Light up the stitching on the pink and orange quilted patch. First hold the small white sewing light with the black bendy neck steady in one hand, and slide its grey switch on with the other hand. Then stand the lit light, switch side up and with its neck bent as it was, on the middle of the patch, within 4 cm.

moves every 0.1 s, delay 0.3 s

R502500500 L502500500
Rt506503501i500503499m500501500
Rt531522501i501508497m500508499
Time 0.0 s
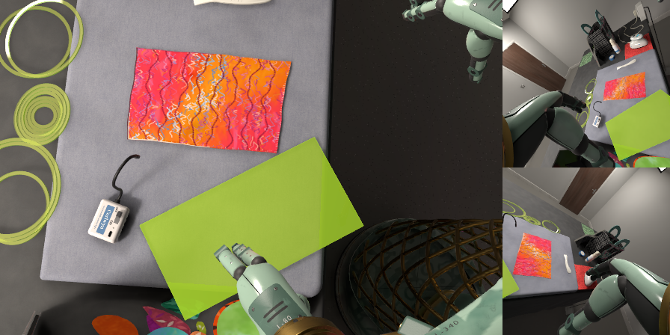C578 R553644318500600500433500575081t513490603i518589604m503590605e624600316 L505642251500600500567500426080t513510603i518411604m503411605e566599256

Rt548548489i503521488m500521494
Rt542569472i504526481m500528489
Rt509574460i504522481m500525486
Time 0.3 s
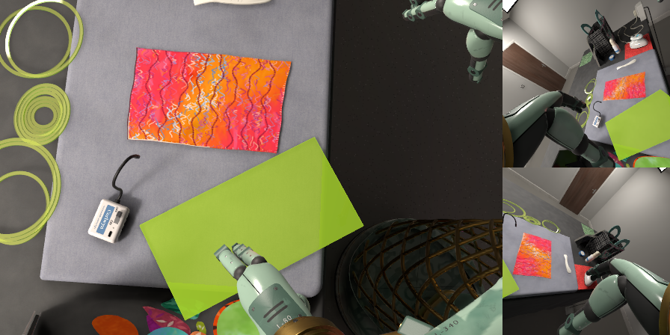C578 R553644318500600500433500575081t517492604i518591604m503590605e624600316 L505642251500600500567500426080t513510603i518411604m503411605e566599257

Rt487554468i502512488m500518487
Rt485527483i501504496m500508493
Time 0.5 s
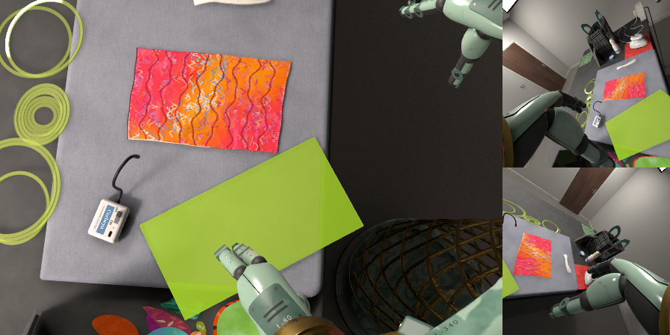C578 R553644318500600500433500575071t553520601i520603597m503604602e624601316 L505642251500600500567500426080t513510603i518411604m503411605e566599257

Rt495508494i499500500m500501499
Rt496495505i494481514m500477514
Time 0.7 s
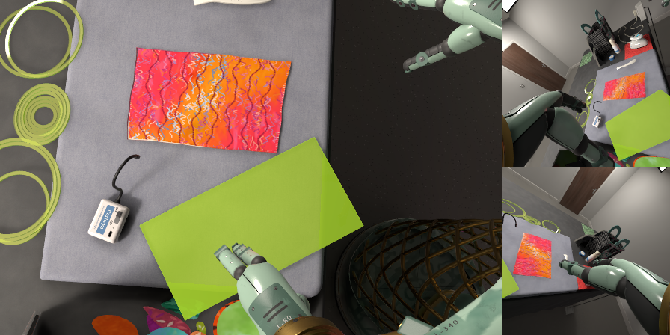C578 R553644318500600500433500575038t563568575i522615587m503621593e624601316 L505642251500600500567500426080t513510603i518411604m503411605e566599257

Rt491482510i492452522m500439513
Rt481470509i494435515m501419483
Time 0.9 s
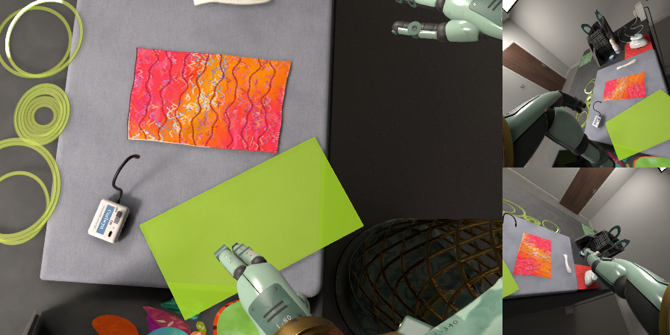C578 R553644318500600500433500575026t553583564i522617586m503626589e624601316 L505642251500600500567500426080t513510603i518411604m503411605e566599257

Rt473463499i498449504m502438460
Rt477471493i500474498m502472462
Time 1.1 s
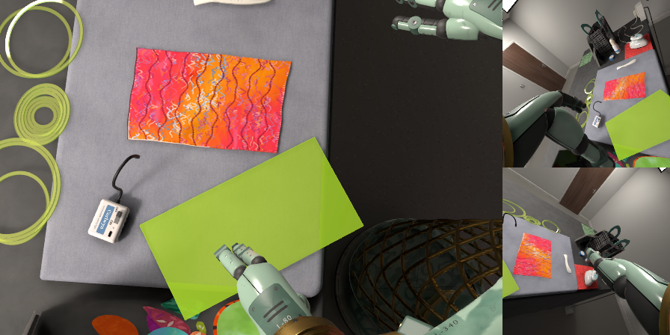C578 R553644318500600500433500575015t551581568i518605596m503612599e624600316 L505642251500600500567500426080t513510603i518411604m503411605e566599257

Rt486483495i500494499m501494482
Rt494493498i500496499
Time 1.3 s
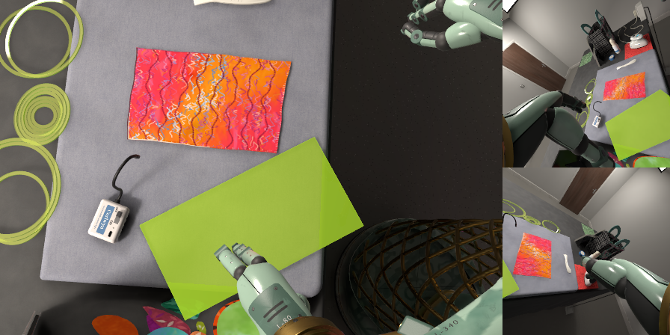C578 R553644318500600500433500575000t538562575i514559608m504550591e624600316 L505642251500600500567500426080t513510603i518411604m503411605e566599257

Rt498497499i500497499m500500498
R502503500t499499499i500497499m500500499 L502502500
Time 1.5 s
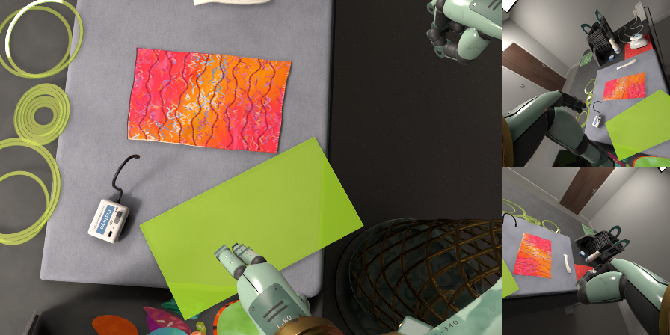C578 R553644318500600500433500575000t524543570i514544606m505537565e624600316 L505642251500600500567500426080t513510603i518411604m503411605e566599257

R502510500t499499499i500498499e498510501 L502509500e498510501
R502517499t499499499e498519501 L502517500e498519501
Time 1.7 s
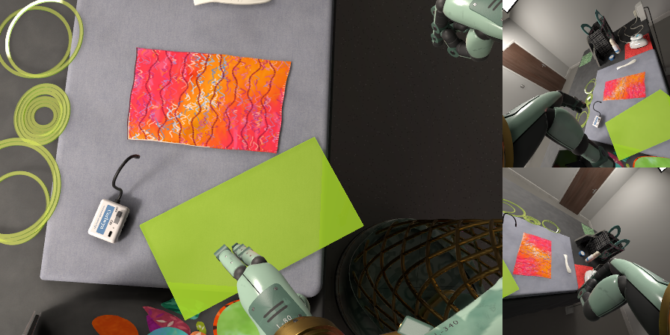C578 R553644318500600500433500575000t520539569i514543606m505537563e624601316 L505642251500600500567500426080t513510603i518411604m503411605e566599257

R502521499t499499499e498523500 L501521500e498522500
R501519500e498522500 L501519499e498521500
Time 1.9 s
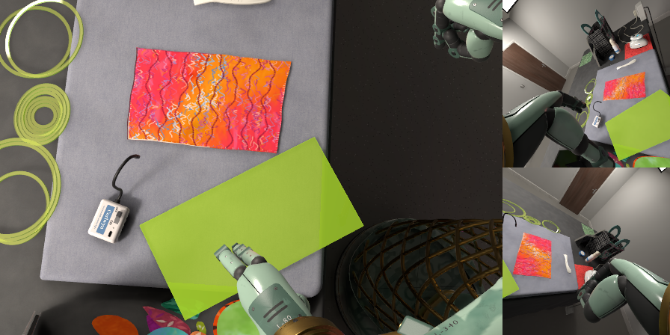C578 R553646318500600500433500575000t520538568i514541605m505537562e624602317 L505643251500600500567500426080t513510603i518411604m503411605e566600257

R502513500t499500500e498517500 L502513499e499516500
Ri500501501
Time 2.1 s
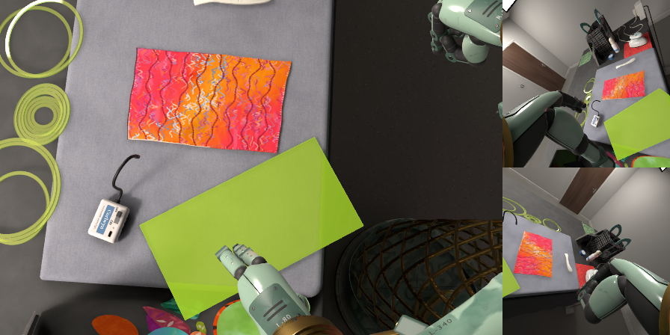C578 R554650318500600500433500575000t519537568i515539604m505537562e624607316 L505647251500600500567500426080t513510603i518411604m503411605e566605257

Rt499500500
hold
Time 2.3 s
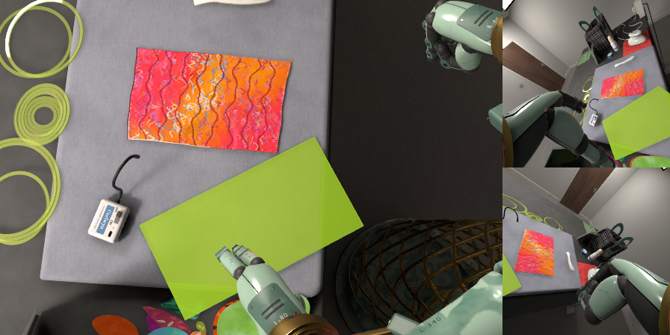C578 R553654318500600500433500575000t519537567i515538604m505537562e624611316 L505651251500600500567500426080t513510603i518411604m503411605e566609256

R502501500
hold
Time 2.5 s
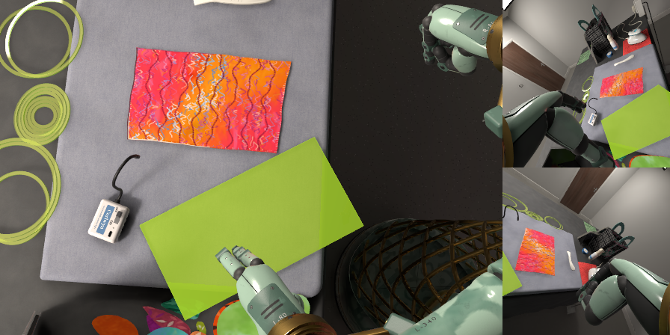C578 R553655318500600500433500575000t518537568i515539604m505537562e624611316 L505652251500600500567500426080t513510603i518411604m503411605e566609256

R502500501 L500501500500499500500
R506499504 L498504501502496500500
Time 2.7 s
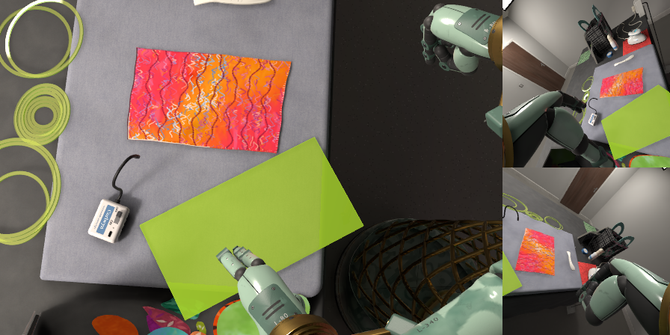C578 R554654318500600500433500575000t518537567i515539604m505537562e624611316 L505652250500600500567500426080t513510603i518411604m503411605e566609256

R510497507 L496507502504493501500
R514495510 L494510503505491501500
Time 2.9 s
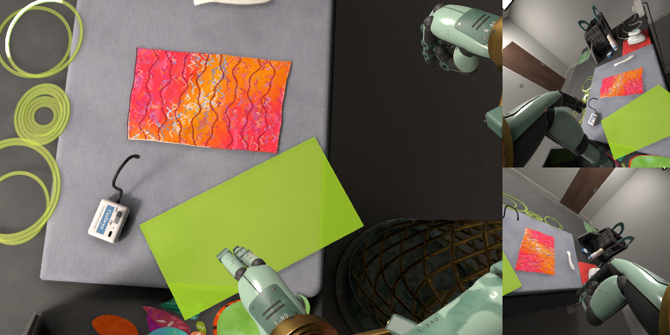C578 R554655318500600500433500575000t518537567i515540604m505537562e624611316 L505652250500600500567500426080t513510603i518411604m503411605e566609256

R517495512 L492512504506488501500
R518494513 L489515505508485501500
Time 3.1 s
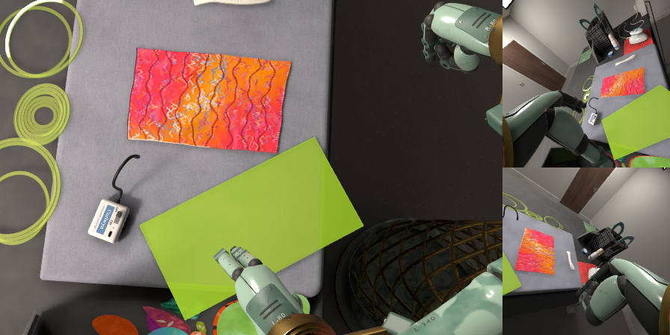C578 R555654319500600500433500575000t518537567i515540604m505537562e626611318 L504653251500600502570501428080t513510603i518411604m503411605e565609257

R517494513 L487517505509484501500
R516495512 L485519505509484501500
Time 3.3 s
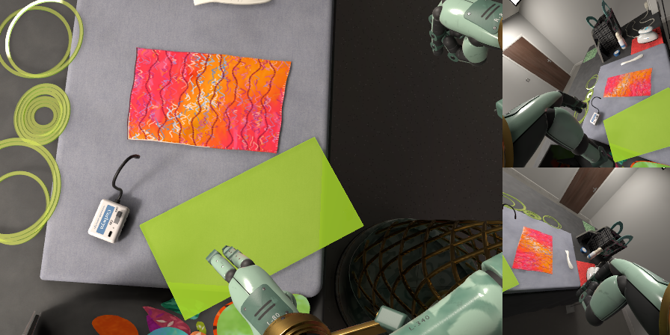C578 R558653321500600500433500575000t518537567i515540604m505537562e629610319 L502656252499600506575505434080t513510603i518411604m503411605e565610258

R515496510 L485520506509484501500
R512496508 L485520506509483501500
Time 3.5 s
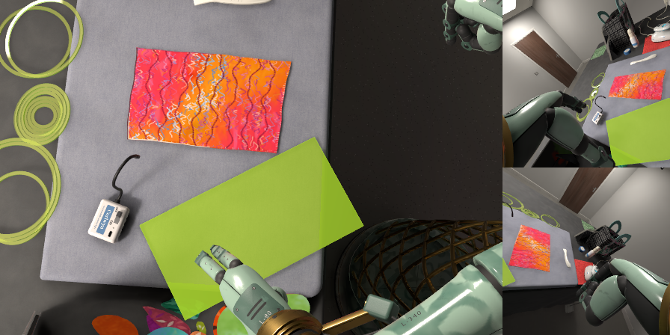C578 R561652325500600500433500574000t518537567i515540604m505537562e633610321 L499659253497599512582509444080t513510603i518411604m503411605e563611260

R508497506 L485520506509483501500
L485520506508483501500
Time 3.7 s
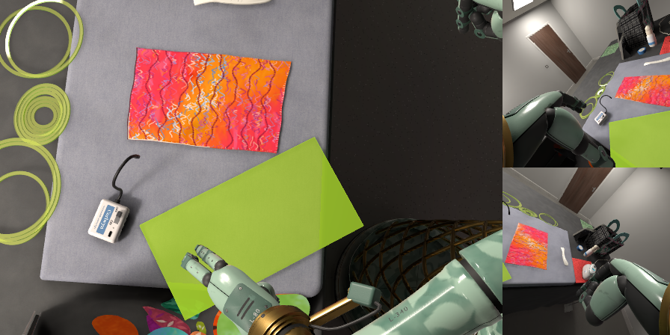C578 R564651327500600500433500575000t518537567i515540604m505537562e636611322 L495663255495598518588513455080t513510603i518411604m503411605e561612261

R502500500 L485520506508484501500
L485520506509484502500
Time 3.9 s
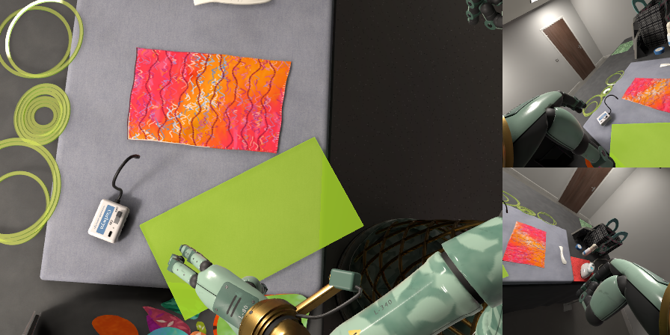C578 R566650329500600500433500574000t518537567i515540604m505537562e638611323 L491668256491597524593516468080t513510603i518411604m503411605e558614263

R502500499 L485520506509483502500
L485520506509483501500
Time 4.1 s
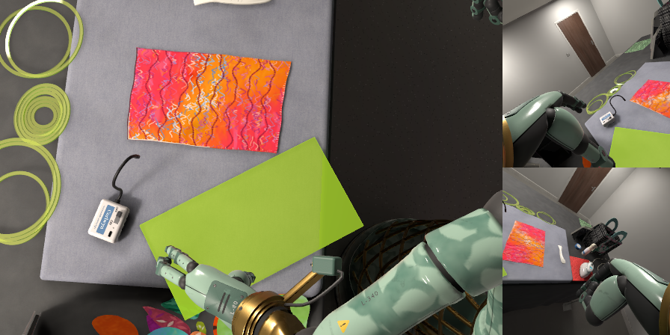C578 R566650330500600500433500575000t518537567i515540604m505537562e638611323 L487672258487595529596519481080t513510603i518411604m503411605e556616265

L485519506509484501500e489515510
L485519506509484501500e490514508
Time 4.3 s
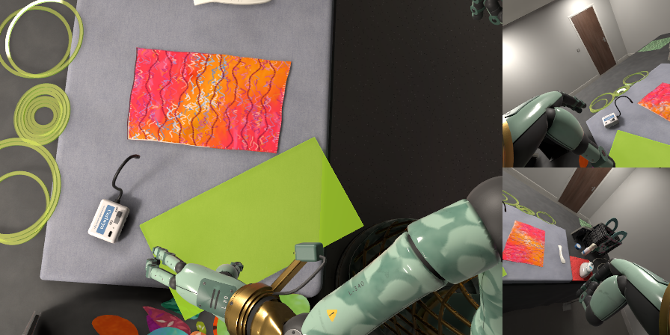C578 R566650329500600500433500575000t518537567i515540604m505537562e638611323 L483677259482593533598521495080t513510603i518411604m503410605e554619267

L486520507509483501500e491518511
L486520507509483501500
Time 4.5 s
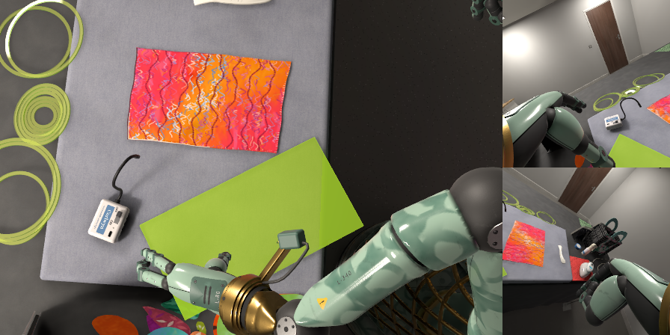C578 R567650329500600500433500575000t518537567i515540604m505537562e638611323 L479681261477590537597521509080t513510603i518411604m503411605e551623269

L485520507509483502500
L485520506509483502500
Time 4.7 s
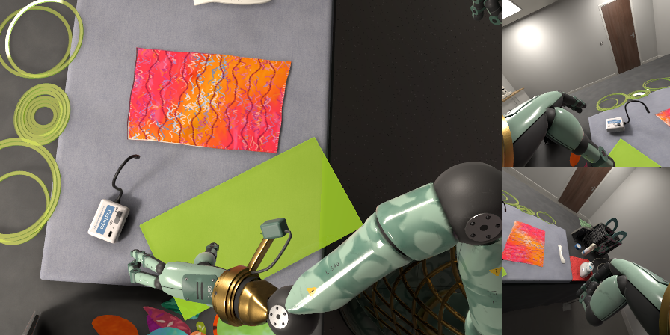C578 R567650329500600500433500575000t518537567i515540604m505537562e638611323 L475686262472587540595521522080t513510603i518411604m503410605e549626271

L486519506509484501500
L487517506509484501500
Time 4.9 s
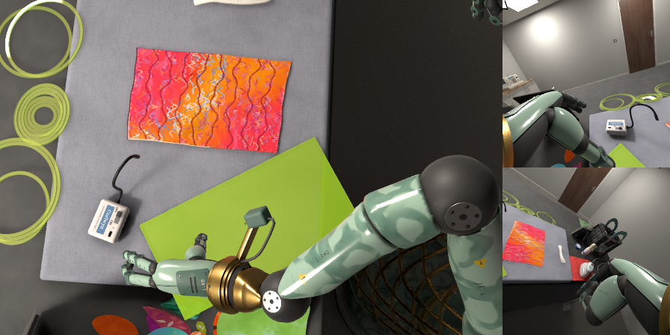C578 R567650329500600500433500575000t518537567i515540604m505537562e638611323 L472690264466584542591519536080t513510603i518411604m503411605e548631274

L489516505509483501500
L490514505508484501500
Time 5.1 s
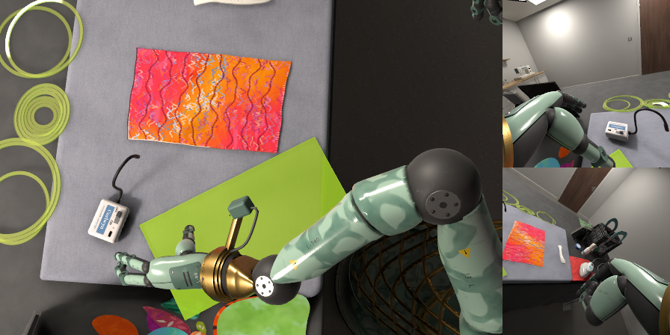C578 R567650329500600500433500575000t518537567i515540604m505537562e638611323 L468695265459581543586517548080t513510603i518411604m503410605e546636276

L492513505507486501500
L493511504506488501500
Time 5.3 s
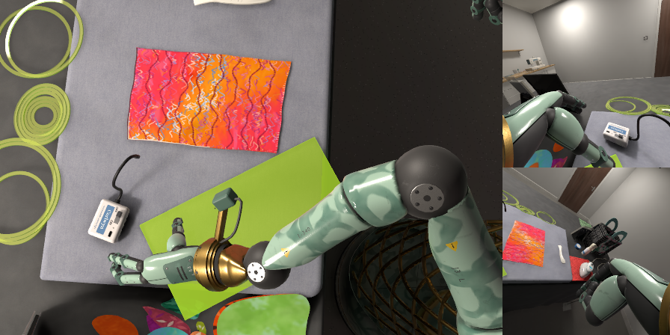C578 R566650329500600500433500575000t518537567i515540604m505537562e638611323 L464699266454578543579514560080t513510603i518411604m503411605e545640278

L494509503505491501500
L496507501504493501500
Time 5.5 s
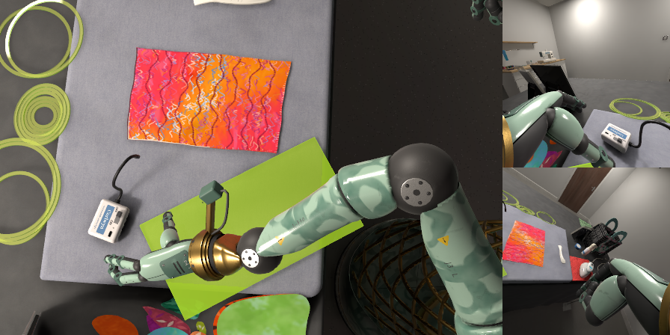C578 R567650329500600500433500575000t518537567i515540604m505537562e638611323 L462702268448575541571511570080t513510603i518411604m503411605e545644279

L497505500503494501500
L499502500
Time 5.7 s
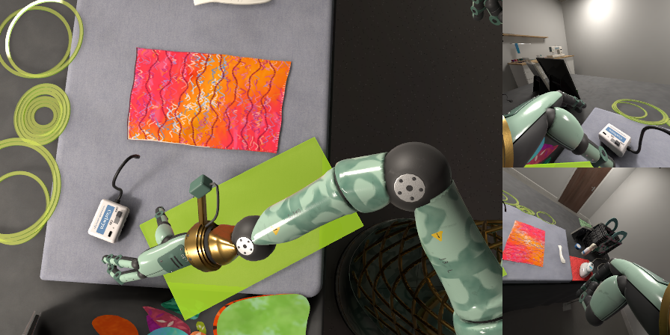C578 R567650329500600500433500575000t518537567i515540604m505537562e638611323 L460704269444573540565508576080t513510603i518411604m503411605e544647280

hold
hold
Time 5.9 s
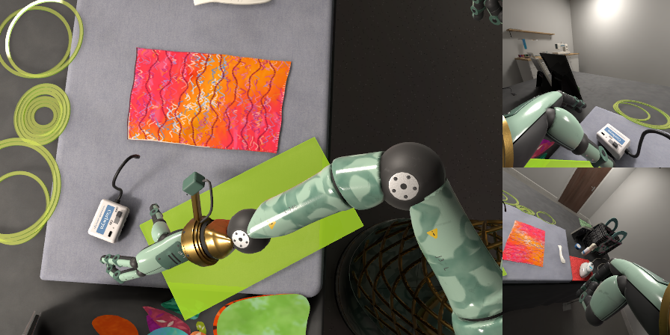C578 R567650329500600500433500575000t518537567i515540604m505537562e638611323 L459706269442571539561506579080t513510603i518411604m503411605e544649280

hold
hold
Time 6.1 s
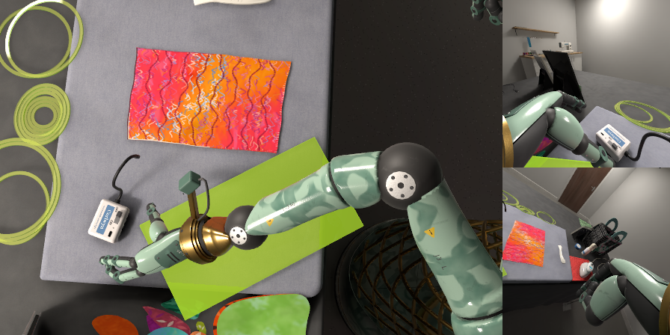C578 R567650329500600500433500575000t518537567i515540604m505537562e638611323 L458706269441571539560506580080t513510603i518411604m503411605e544649280

R503500500 L503499499
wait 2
L502499500
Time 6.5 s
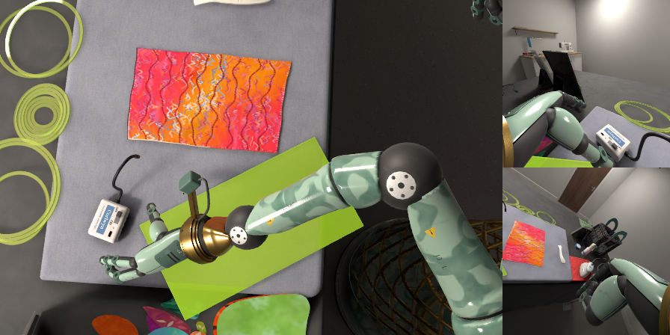C578 R567650329500600500433500575000t518537567i515540604m505537562e638611323 L458706269441571539560506580080t513510603i518411604m503411605e544649280

hold
Lt500499501i500501501m500502500
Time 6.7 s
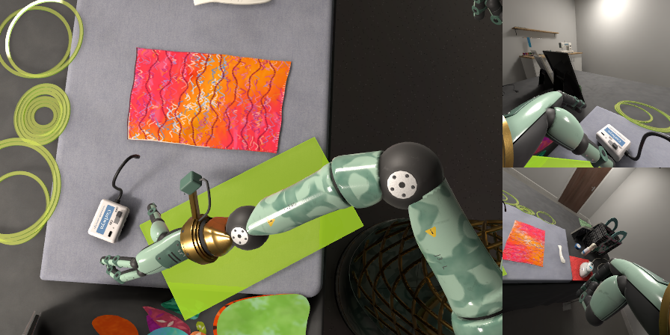C578 R567650329500600500433500575000t518537567i515540604m505537562e638611323 L459706269441571539560506580080t513510603i518411604m503411605e544649280

L497505502t500495501i500505501m500505500
L492512506t500496501
L488518509501501500500t500493501m500501500
L485523510t500499500i500497499m500501500
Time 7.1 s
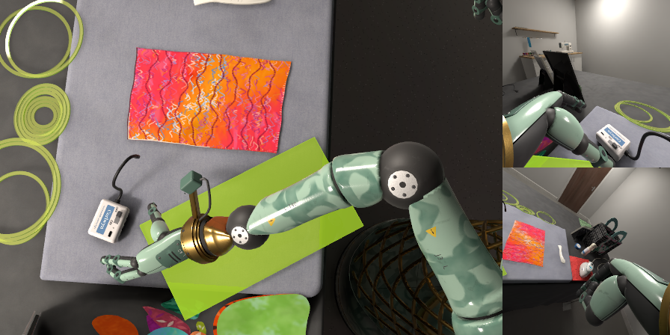C578 R567650329500600500433500575000t518537567i515540604m505537562e638611323 L458706269441571539560506580080t513509604i518412605m503412605e544650280

L486523508i500497499
L489521507
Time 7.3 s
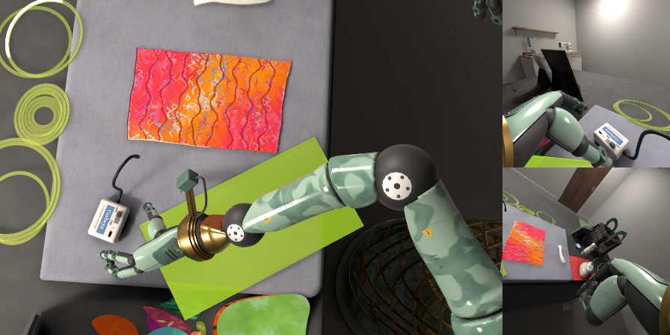C578 R567650329500600500433500575000t518537567i515540604m505537562e638611323 L456710271441571539560506580077t513506604i518418606m504415605e542655280

L493516505i500497499
L497512502
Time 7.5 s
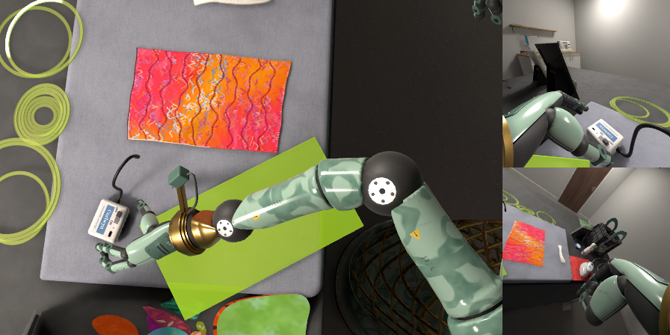C578 R567650330500600500433500575000t518537567i515540604m505537562e638611323 L452715273441571540560505580075t513504604i518419607m504415605e539661278

L500507501
L501502500
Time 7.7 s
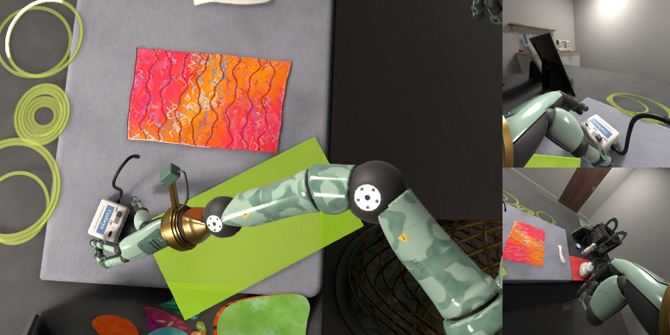C578 R567650329500600500433500575000t518537567i515540604m505537562e639611323 L449720275441571540560505580075t513505604i517419607m504415605e538665277

hold
Lt500498500i500495498m500502500
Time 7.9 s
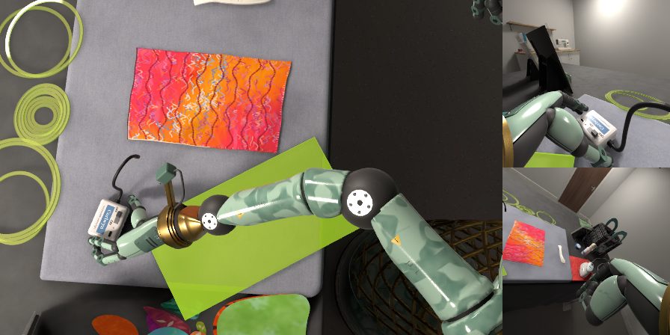C578 R567650329500600500433500575000t518537567i515540604m505537562e639611323 L448722275441571540560505580075t513505604i517419607m504415605e537668276

Lt500494500i500498499m500505500
Lt500494500i500498499m500505500
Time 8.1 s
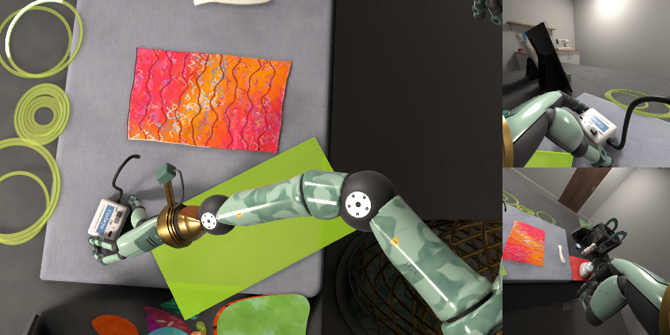C578 R567650329500600500433500575000t518537567i515540604m505537562e639611323 L448723275441570540560505580075t513505604i517419607m504415605e537668276

L502499499t500494500m500505500
Lt500494500m500505500
Lt500494500m500505500
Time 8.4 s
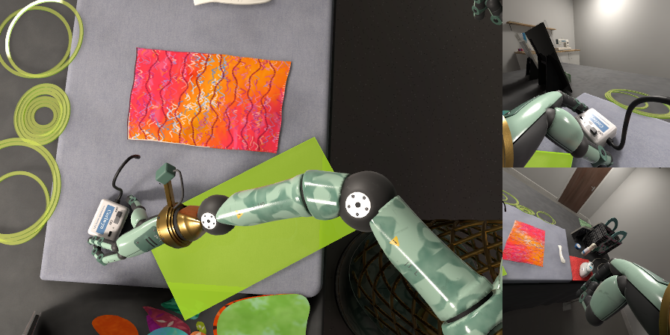C578 R567650329500600500433500575000t518537567i515540604m505537562e639611323 L448723275441571540560505580070t513502604i517419607m504419605e537668276

Lt500499500i500493498m500505500
Lm500505500
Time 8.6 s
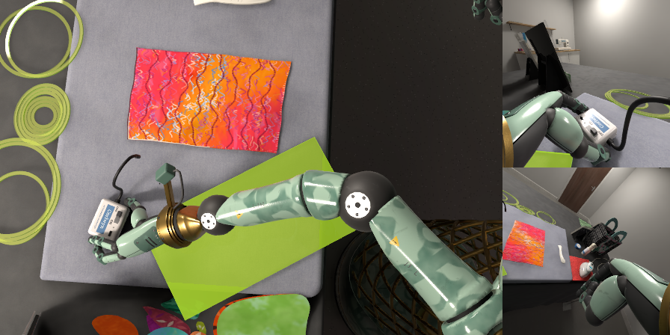C578 R567650329500600500433500575000t518537567i515540604m505537562e639611323 L448723275441570540560505580065t513498604i517420607m504421605e537668276

Lt500496500i500495499m500501500
Lt500484500i500504501m500503500
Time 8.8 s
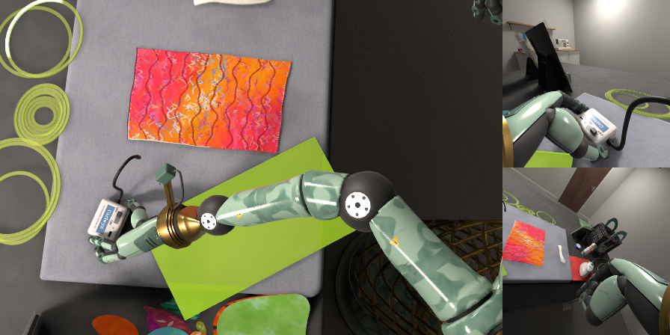C578 R567650329500600500433500575000t518537567i515540604m505537562e639611323 L448723275441570540560505580061t513496604i517420607m504424605e537668276

Lt501473497i500513502m500506499
Lt502472496i500516503m500511499
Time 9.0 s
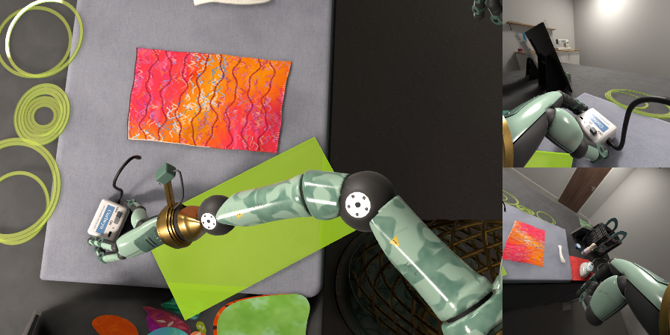C578 R567650329500600500433500575000t518537567i515540604m505537562e639611323 L448723275441570540560505580063t513497604i517416606m504426605e537668276

Li500514502m500514498
Lt501474495i500515501m500516498
